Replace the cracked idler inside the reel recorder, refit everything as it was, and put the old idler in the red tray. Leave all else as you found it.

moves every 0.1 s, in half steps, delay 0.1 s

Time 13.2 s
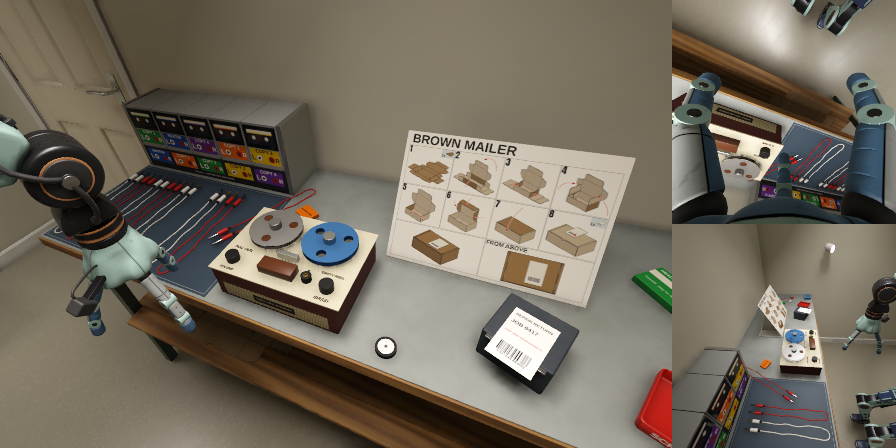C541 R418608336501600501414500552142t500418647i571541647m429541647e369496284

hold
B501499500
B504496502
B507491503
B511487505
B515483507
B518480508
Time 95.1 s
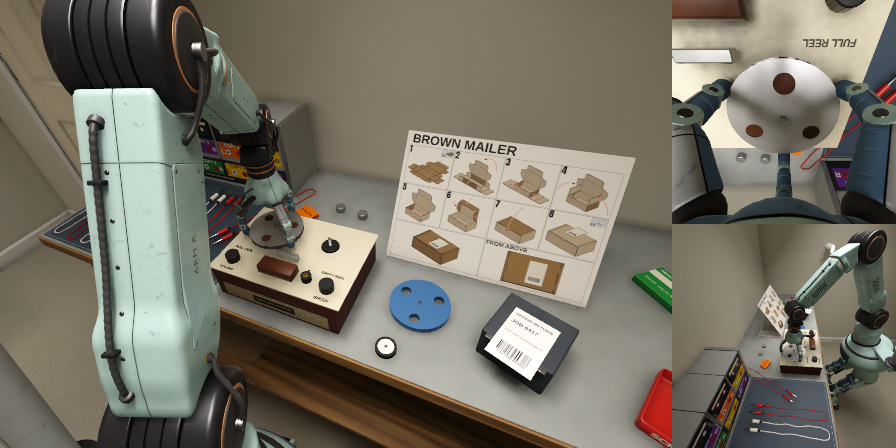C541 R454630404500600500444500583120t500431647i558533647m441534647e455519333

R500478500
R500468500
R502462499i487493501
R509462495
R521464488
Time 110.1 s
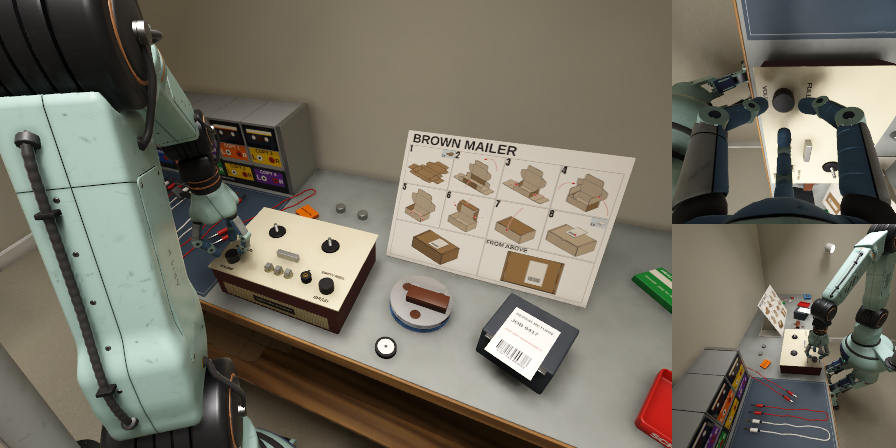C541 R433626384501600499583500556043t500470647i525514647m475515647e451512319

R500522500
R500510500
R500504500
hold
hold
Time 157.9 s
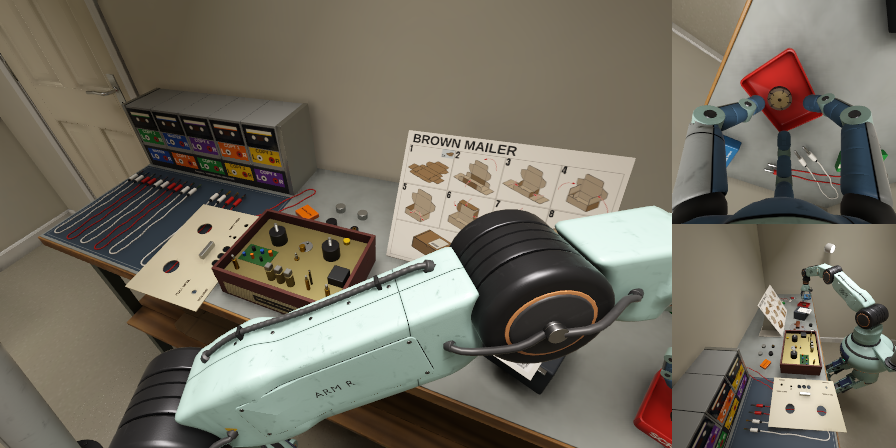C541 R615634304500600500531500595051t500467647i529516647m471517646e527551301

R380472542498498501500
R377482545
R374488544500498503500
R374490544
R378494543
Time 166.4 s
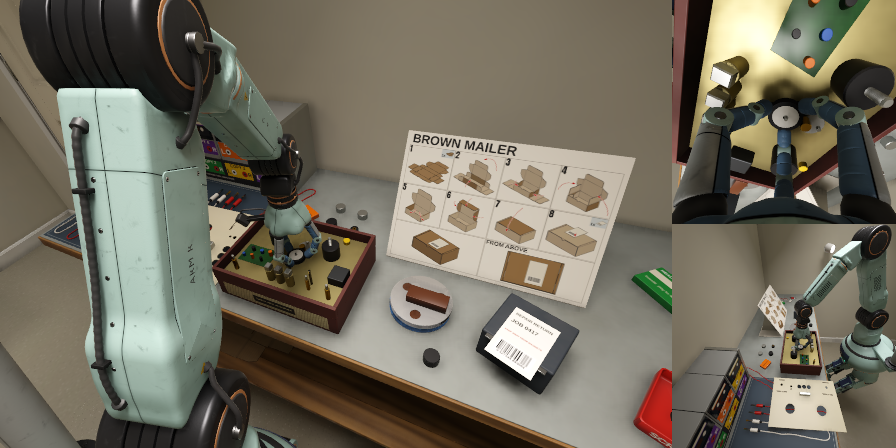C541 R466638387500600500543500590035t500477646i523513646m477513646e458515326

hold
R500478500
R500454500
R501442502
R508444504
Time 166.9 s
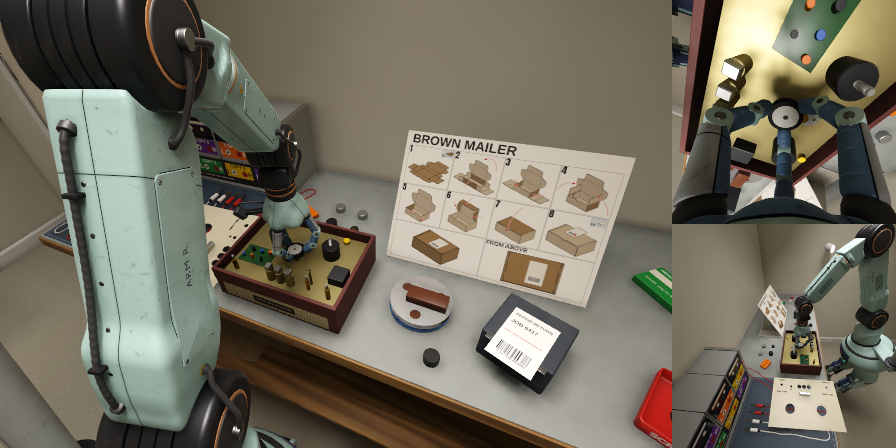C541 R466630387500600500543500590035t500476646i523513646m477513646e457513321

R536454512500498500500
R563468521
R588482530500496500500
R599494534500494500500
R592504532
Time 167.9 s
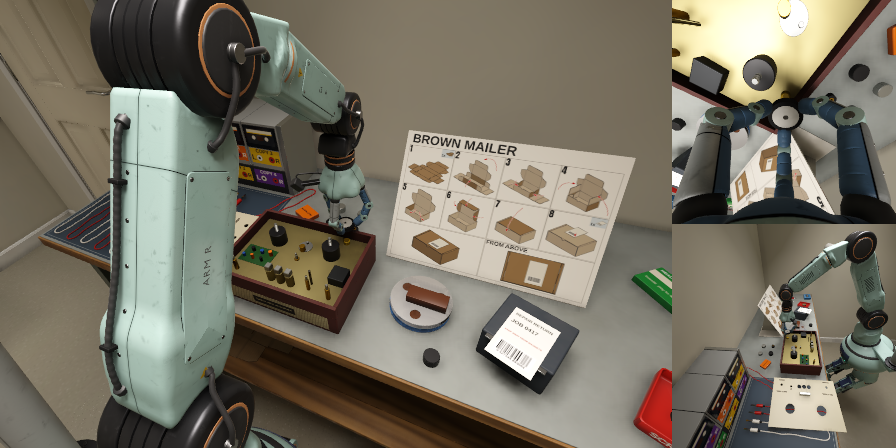C541 R495626398500600500538500592035t500476646i523513646m477513646e466519330

hold
R500502500
hold
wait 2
R493484498
R482468494
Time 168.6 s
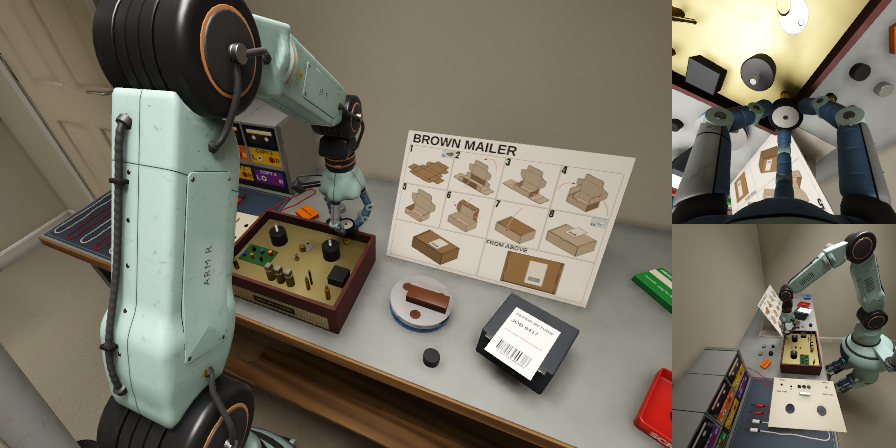C541 R495626398500600500538500592035t500476646i523513646m477513646e466518330

R455468485500502500500
R424480476500504500500
R405494468500506500500
R401506466500506500500
R415514471
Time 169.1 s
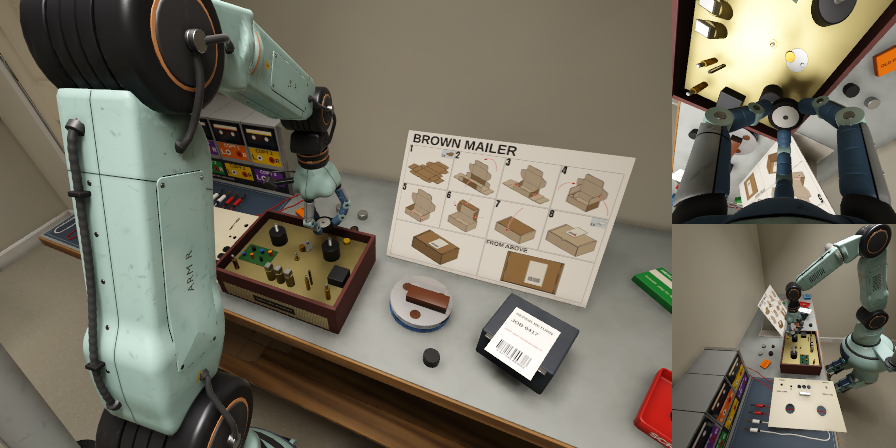C541 R478621392501600500541499591035t500476646i523513646m477513646e458513320

R437520479500502503500
R464532488498502501500
R486540496
R497540500
R500532500
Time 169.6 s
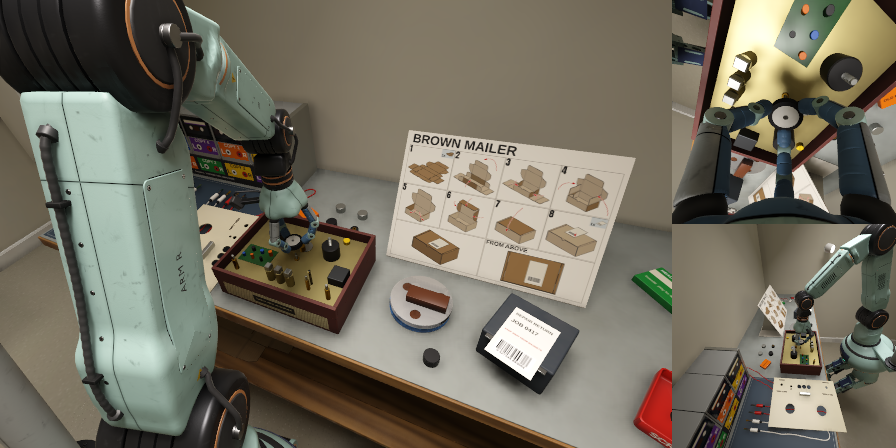C541 R466629387501600500543500590035t500476646i523513646m477513646e457513321

R500516500
hold
hold
R502506499i484492494m515490494
R503510500
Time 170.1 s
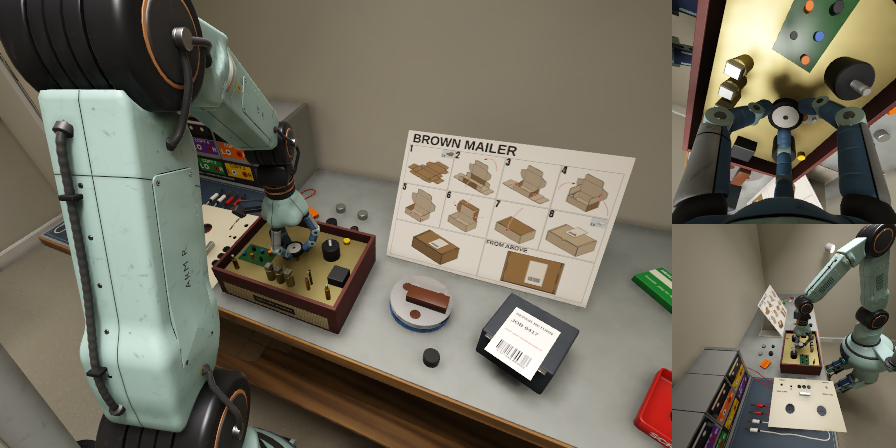C541 R466633387500600500543500590035t500476646i523513646m477513646e457514323

R501512502
R500510500
R499508498
hold
hold
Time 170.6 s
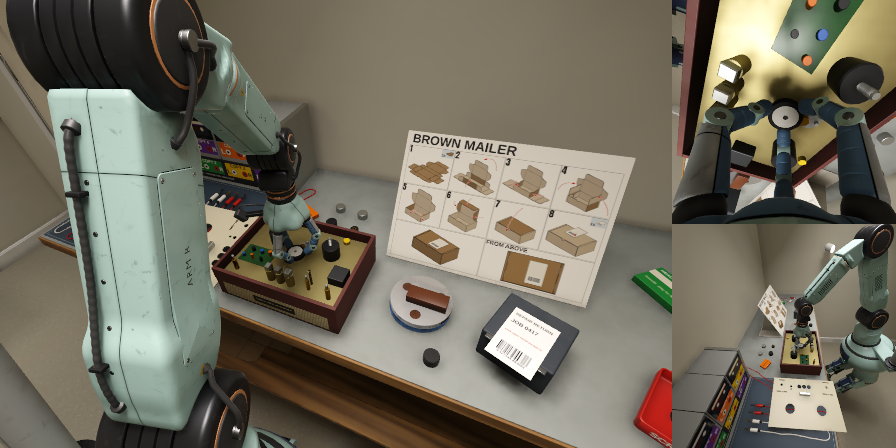C541 R466635387500600500543500590035t500477646i523514646m477513646e458514324

hold
Ri486491494m516491493
R500502500
R500506500
R500510500
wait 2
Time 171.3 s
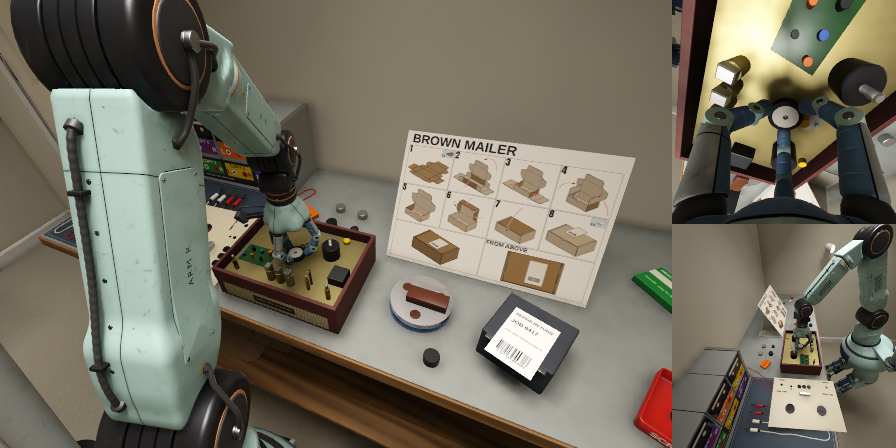C541 R466636387500600500543500590035t500477646i523514646m477513646e458515325

hold
R500504500
R500508500
R500508500
R500508500
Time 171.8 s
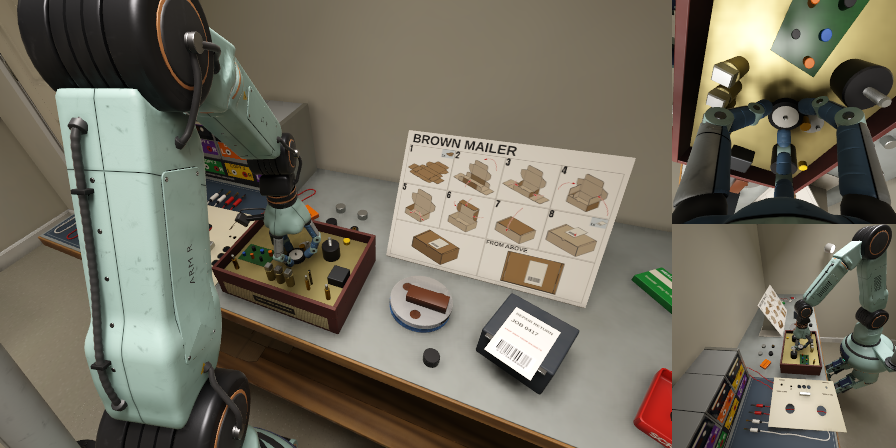C541 R466638387500600500543500590035t500477646i523514646m477513646e458515326

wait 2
R500500500t500509497i489493496m512493495
Rt500503499i496498499m504498499
R500498500t500499500i501501500m499500500
R500496500t500497500i502502500m497501500
R500490500t500495500i504502500m496502500
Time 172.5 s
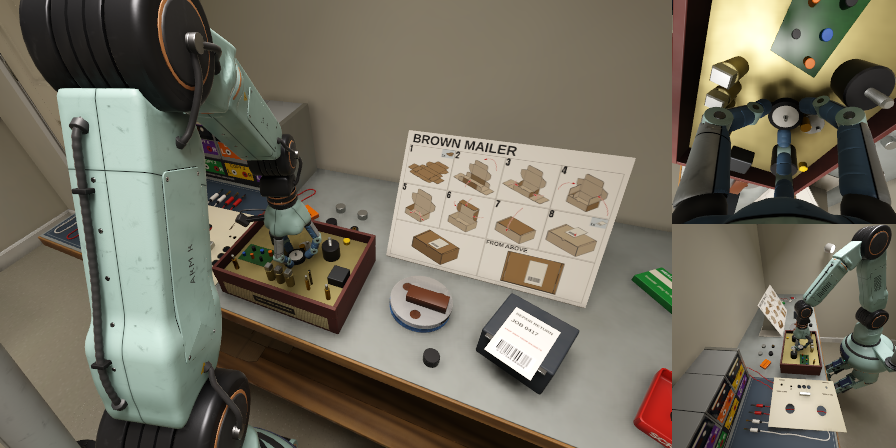C541 R466638387500600500543500590039t500474647i525515647m475514646e458515326

R500484500
R500482500t500496500i501500500m499501500
R500484500m499501500
R500490500t500498500
Ri501500500
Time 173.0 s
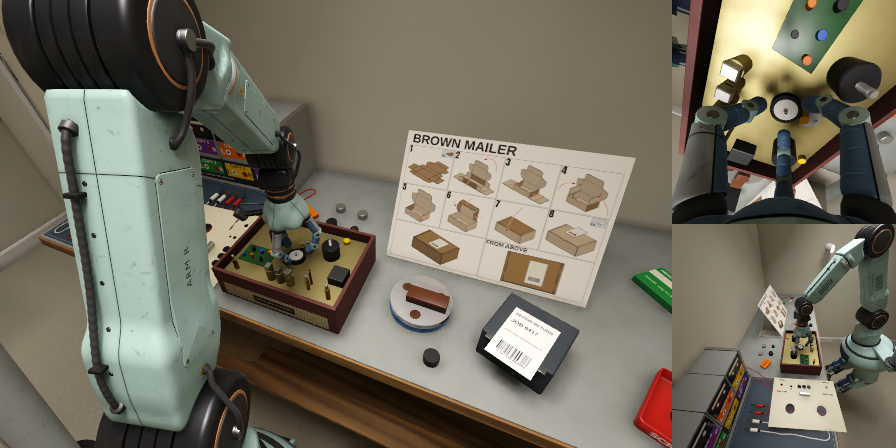C541 R466634387500600500543500590047t500469647i527516646m473516646e457514323

Ri501500500
hold
R500496500t500505500i496498500m504498500
R500472500
R501450502t500505500i496498500m504498500
R514452504t500505500i496498500m504498500
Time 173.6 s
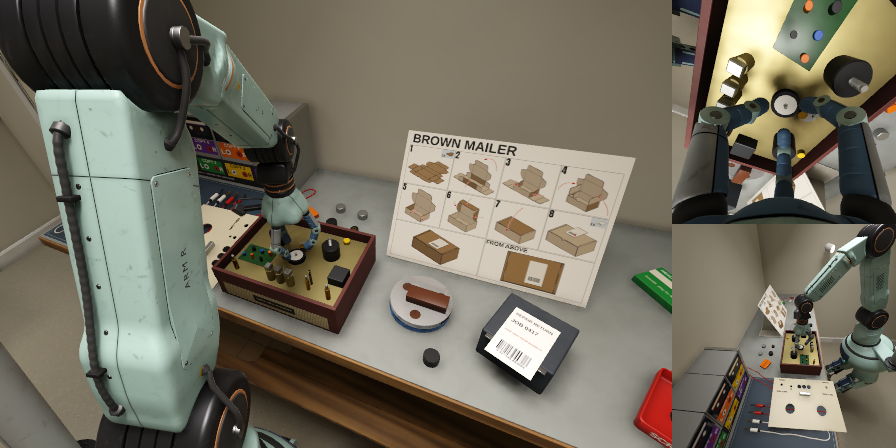C541 R466628387500600500543500590039t500473647i524514647m476514646e457513320

R532464511t500505500i496498500m504498500
R567478523500496500500t500505500i496498500m504497500
R599490534500494500500t500505500i496498500m504497500
R608502536500494500500t500505500i496498500m504497500
R599512534500496500500t500505500i496497500m504498500
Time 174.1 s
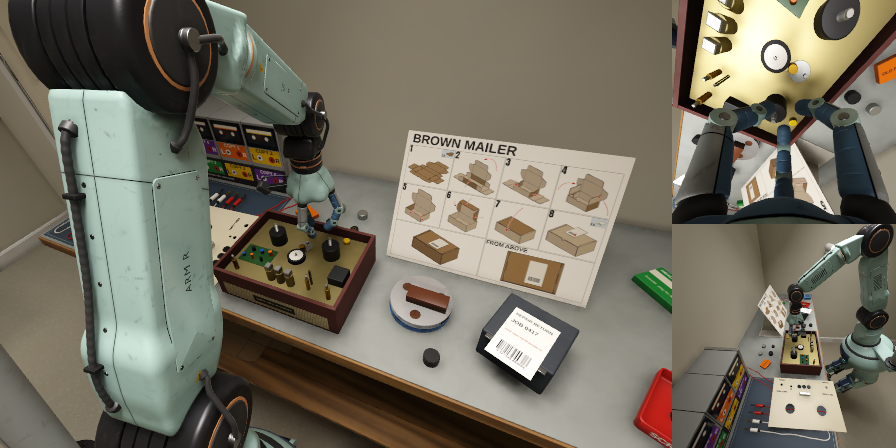C541 R485622394500600500540500592025t500481647i519511647m481511647e462515324

R569518522500498500500t500505500i496497500m504498500
R536520512t500505500i496497500m504498500
R514516504502498499500t500505500i495498500m504498500
R503508500t500505500i495498500m504497500
R499504498t500505500i495498500m504497500
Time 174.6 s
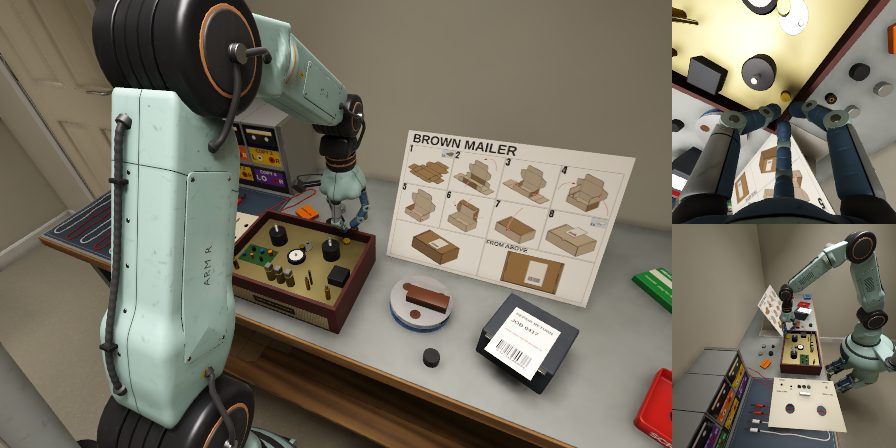C541 R495626398499600500538500592011t500489647i512507647m487507647e466519330

Rt500505500i495497500m505497500
Rt500505500i495497500m505498500
Rt500504500i495497500m505498500
Ri495497500m505497500
Rt500503498i496497498m503498498
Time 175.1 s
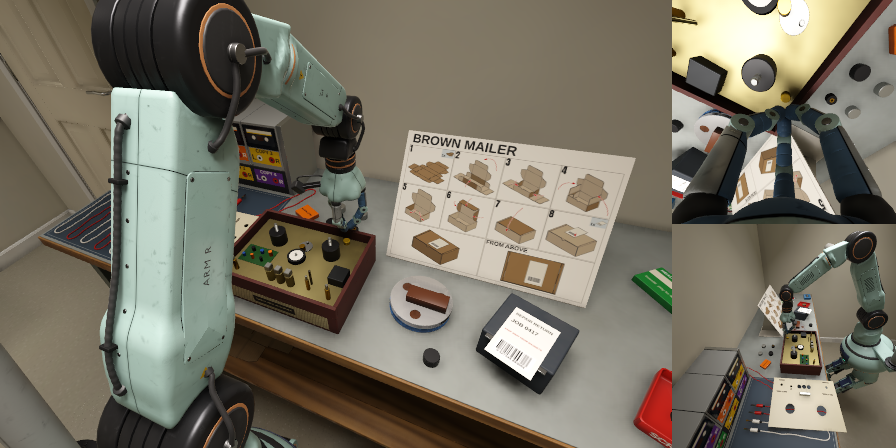C541 R495627397500600500538500592000t500494648i507505648m492505648e466519330

Rt500506497i494496496m506496496
Ri494496496m506496496
R500502500
R499510498500498500500
R497518500500496500500
R497524500
R500526500
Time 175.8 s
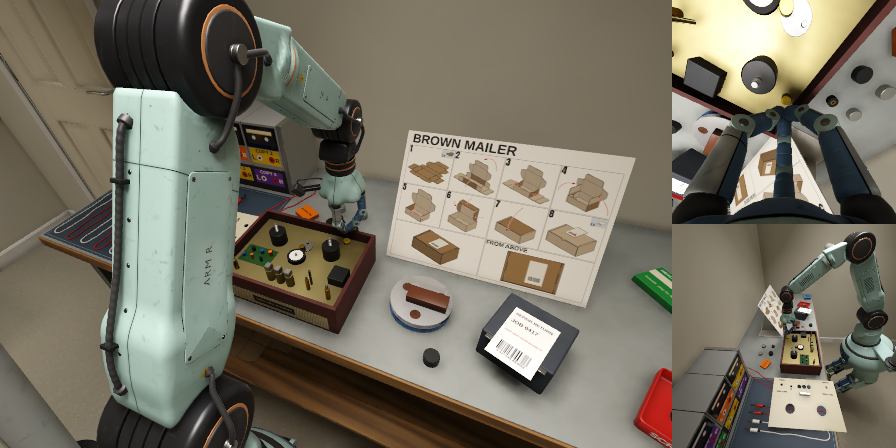C541 R495629397500600500537500593000t500494647i507505647m493505647e467519332

R500526500t500505498
R500526500
R499520498t500504497m506497497
R500512500i495497497
Rm505497497
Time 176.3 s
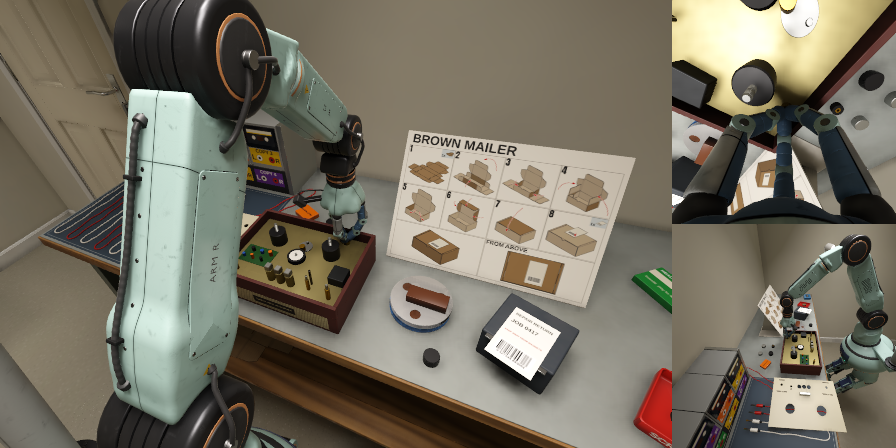C541 R495636397500600500537500593000t500494647i507505647m493505647e468521334

hold
hold
R500504500t500504498
hold
R500506500
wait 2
R499504496499480498500t500504498i496498498
R498504494500460500500
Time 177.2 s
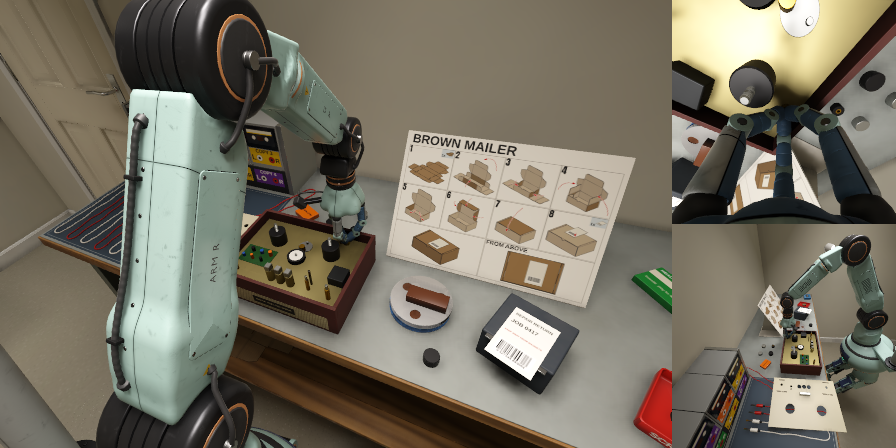C541 R495636397500600500532499595000t500494647i506504647m493504647e468521334

R495504494498452501500
R495504494498452501500
R493504498500452500500m505498498
R492504499500452500500i496498498
R491504502498452501500t500503498
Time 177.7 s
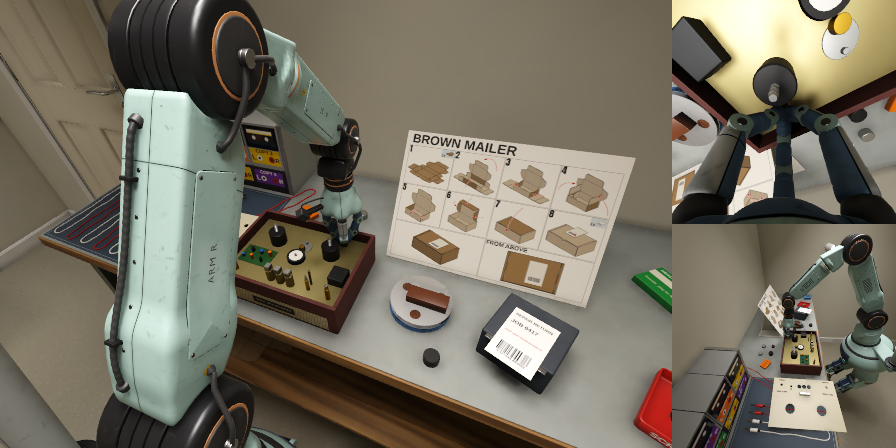C541 R493636396500600500488500599000t500494647i506505647m493504647e467520333

R488504504498452501500
R489504506500452500500
R489504506500450500500m504499498
R489504506500450500500m504500498
R489504509498452501500
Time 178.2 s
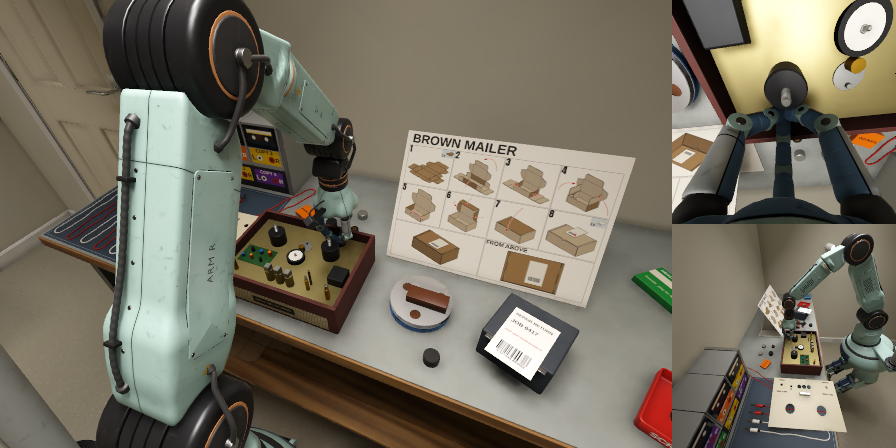C541 R491636397501600500446500584000t500493647i506504647m493503647e466520333

R489504509498452501500
R488504507500450503500
R486504508501452502500
R486504508500454500500t500503498
R485504507498456501500
